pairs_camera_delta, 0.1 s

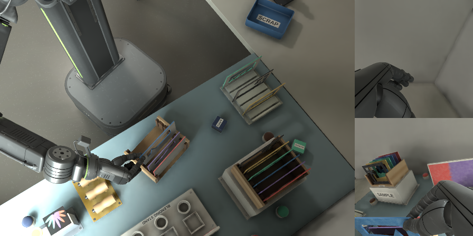R -98 105 896, 63 -38 67, 67 71 -22, 0, tips 13 34 105, 14 45 106, 6 37 56, -8 35 50, -18 34 46. L 224 -404 807, 47 86 21, -85 50 -15, 81, tips 13 10 103, 18 -89 104, 3 -89 105, -11 -90 102, -24 -88 86. Base. Camera 1030, -1 -35 -94

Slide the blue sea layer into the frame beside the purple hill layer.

R: position x=+1 y=+1 z=+3 rotation rx=-3.9 ry=-3.0 rz=+1.2 thumb thumb_x=+1 thumb_y=+6 thumb_z=-2 index index_x=+1 index_y=-7 index_z=-2 middle middle_x=+0 middle_y=+0 middle_z=+0 ring ring_x=+0 ring_y=+0 ring_z=+0 little little_x=+0 little_y=+0 little_z=+0 | L: position x=+0 y=+0 z=+0 rotation rx=+0.0 ry=+0.0 rz=+0.0 | base forward=+0 left=+0 turn_left=+0.0
